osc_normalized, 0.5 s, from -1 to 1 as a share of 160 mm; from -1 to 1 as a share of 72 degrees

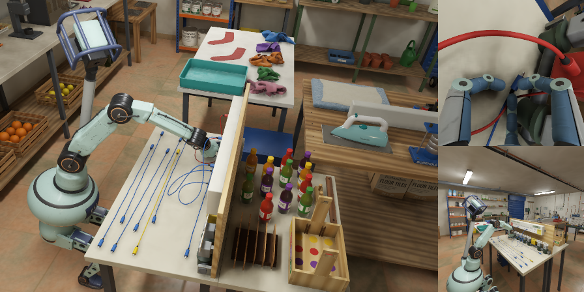R 620 237 10, 32 56 -76, 94 -8 33, 23, tips 0 -19 131, 18 10 133, -15 11 131. Base. Camera 792 -1214 1165, -9 79 -60, 98 17 8

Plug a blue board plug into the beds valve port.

[-0.058, 0.004, 0.000, 0.001, 0.001, 0.129, 0.59, 0.000, -0.007, 0.006, 0.000, 0.000, 0.000, -0.015, -0.007, 0.007, 0.000, 0.000, 0.000]
